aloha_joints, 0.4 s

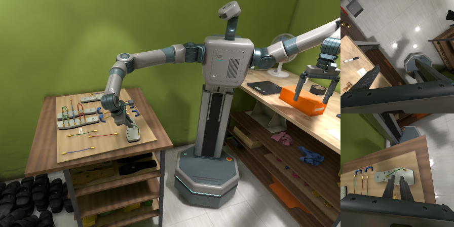R joints 82 63 -98 72 108 -106 -92, 483 -537 119, -54 19 -82, 84 24 -49, 18. L joints -21 128 27 118 122 -76 39, 472 380 370, 0 0 -100, 0 -100 0, 128. Torso joints 736. Base. Camera 1527 -204 833, -86 -9 -51, -12 99 4
[-0.366, 2.226, 0.477, 2.053, 2.129, -1.322, 0.689, 1.00, 1.439, 1.098, -1.702, 1.257, 1.883, -1.849, -1.597, 0.14, 0.736, 0.000, 0.000, 0.000]

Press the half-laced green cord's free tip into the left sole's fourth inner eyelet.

[-0.361, 2.229, 0.480, 2.047, 2.137, -1.330, 0.685, 1.00, 1.498, 1.119, -1.785, 1.321, 1.860, -1.868, -1.257, 0.14, 0.732, 0.000, 0.000, 0.000]
